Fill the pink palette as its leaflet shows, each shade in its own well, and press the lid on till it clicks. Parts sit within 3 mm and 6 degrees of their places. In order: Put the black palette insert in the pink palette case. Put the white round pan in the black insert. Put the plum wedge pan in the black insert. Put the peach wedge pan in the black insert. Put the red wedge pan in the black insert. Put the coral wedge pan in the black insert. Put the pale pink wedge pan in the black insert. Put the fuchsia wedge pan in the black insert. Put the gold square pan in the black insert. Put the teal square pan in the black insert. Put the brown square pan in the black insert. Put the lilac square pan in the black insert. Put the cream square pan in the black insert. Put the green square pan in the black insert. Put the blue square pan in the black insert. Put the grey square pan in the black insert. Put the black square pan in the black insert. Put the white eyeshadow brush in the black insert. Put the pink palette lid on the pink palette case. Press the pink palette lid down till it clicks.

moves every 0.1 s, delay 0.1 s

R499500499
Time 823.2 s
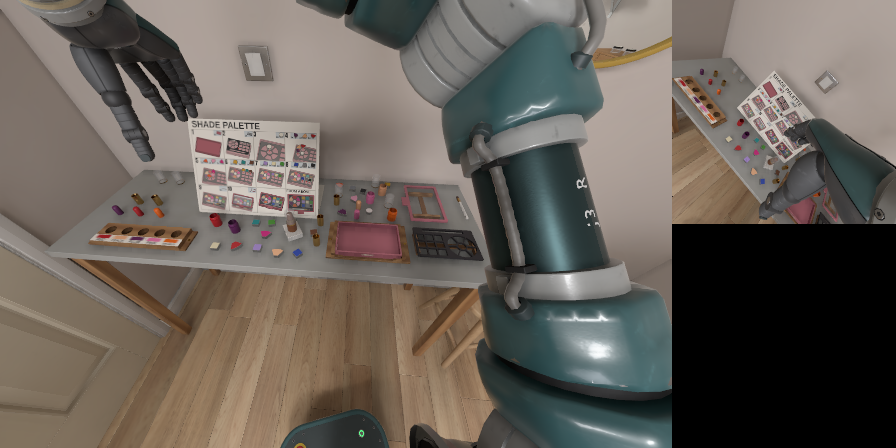C546 R445533324500600500480500598096t515488623i521606624m504606625r487607622l472604602e531504306

R500497499
R500491498e500492500
R499482498e500483500
R499475498e499477500
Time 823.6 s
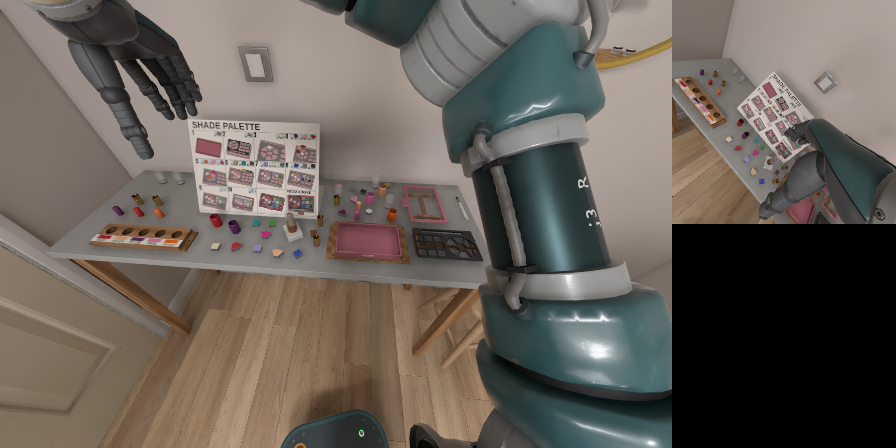C546 R445532324500600500480500598096t515488623i521606624m504606625r487607622l472604602e531505306

R499473498e499477500
R499474499e499477500
R499475499e499477500
R500477499e500478500
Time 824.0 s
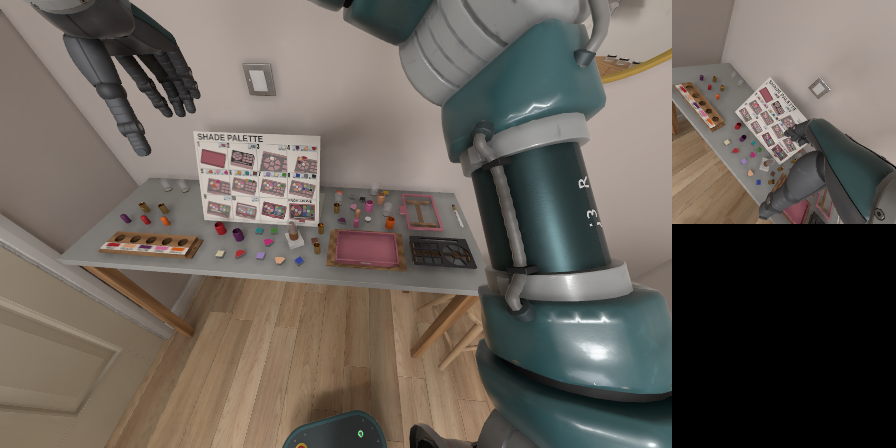C546 R445531324500600500480500598096t515488623i521606624m504606625r487607622l472604602e531505306

R500480498e500480501
R500483498e501481502
R499488499e501484503
hold
